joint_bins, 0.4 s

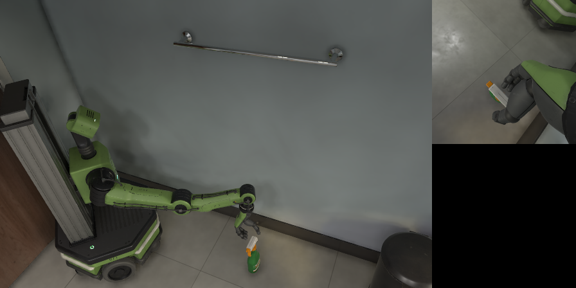R joints 68 21 30 -107 -168, 633 -431 283, 39 -39 -84, -77 37 -52, 54, tips 15 12 124, 21 81 126, 4 81 125, -12 82 122. Torso joints 24. Camera 299 -1367 1684, 18 74 -65, 94 -32 -11

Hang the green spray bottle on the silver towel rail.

127 128 125 132 128 143 128 128 128 128 128 128 128 128 128 128 128 128 129
